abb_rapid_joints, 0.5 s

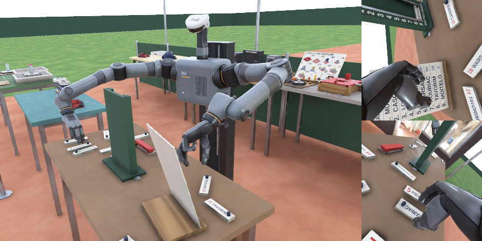R joints 74 62 -81 53 136 -70 -80, 652 -357 52, -1 -1 -100, 26 96 -1, 45, tips 16 16 124, 26 77 125, 6 77 125, -13 40 67. L joints 76 92 -89 87 -61 27 97, 663 390 161, 57 40 -72, -44 88 14, 44, tips 17 -16 124, 26 -77 125, 6 -77 125, -13 -40 67. Torso joints 586. Base. Camera 1345 895 612, -73 -60 -34, -63 78 -3
T_ROB_R: MoveAbsJ [74.1,62.1,-81.4,53.2,136.5,-69.5,-79.7], vmax, fine, tool0;
T_ROB_R: g_MoveTo 44.6;
T_ROB_R: Set_thumb [16.5,15.9,123.8];
T_ROB_R: Set_index [26.3,77.0,125.0];
T_ROB_R: Set_middle [5.6,77.0,125.1];
T_ROB_R: Set_ring [-13.1,40.3,66.8];
T_ROB_L: MoveAbsJ [75.9,91.9,-89.2,86.6,-61.1,26.5,96.5], vmax, fine, tool0;
T_ROB_L: g_MoveTo 44.4;
T_ROB_L: Set_thumb [16.9,-16.2,123.9];
T_ROB_L: Set_index [26.3,-77.0,124.8];
T_ROB_L: Set_middle [5.6,-77.2,124.6];
T_ROB_L: Set_ring [-13.1,-39.9,66.6];
Set_torso [585.5];
Set_base [0.0,0.0,0.0];

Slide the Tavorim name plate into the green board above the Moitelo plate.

T_ROB_R: g_MoveTo 44.8;
T_ROB_R: Set_thumb [16.6,15.9,123.8];
T_ROB_R: Set_index [26.6,77.0,125.0];
T_ROB_R: Set_middle [5.6,76.6,125.0];
T_ROB_R: Set_ring [-13.1,40.1,66.3];
T_ROB_L: MoveAbsJ [74.2,90.8,-89.7,78.1,-53.4,29.8,107.0], vmax, fine, tool0;
T_ROB_L: Set_thumb [17.0,-16.0,123.9];
T_ROB_L: Set_index [25.8,-77.1,124.8];
T_ROB_L: Set_middle [5.6,-77.4,124.6];
T_ROB_L: Set_ring [-13.1,-39.9,66.7];
Set_base [-0.1,0.0,0.0];
